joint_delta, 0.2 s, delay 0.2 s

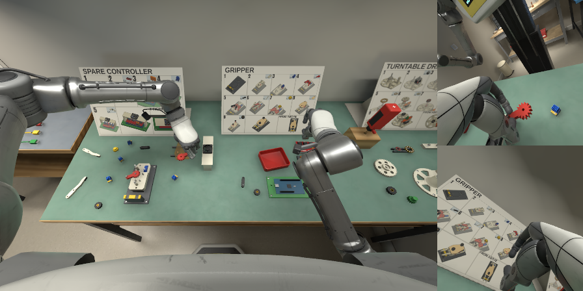R joints -2 23 -17 134 -16 -69 38, 550 -306 1043, 49 -9 -87, 85 -15 50, 7, tips 17 34 122, 18 68 124, 7 47 80, -11 43 71. L joints 69 49 -81 105 118 -68 -85, 492 114 953, -3 -3 -100, 80 60 -4, 1, tips 18 -38 122, 19 -62 123, 7 -48 69, -11 -45 61. Torso joints 843. Base. Head 0 55. Camera 128 0 1531, 57 0 -82, 0 -100 0

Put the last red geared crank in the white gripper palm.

R500500500500500500500499t501501500i500500500m500500499r500500500 L507543457560463316232499t500496499i501504498m500500500r500500500 B500500500 E501500
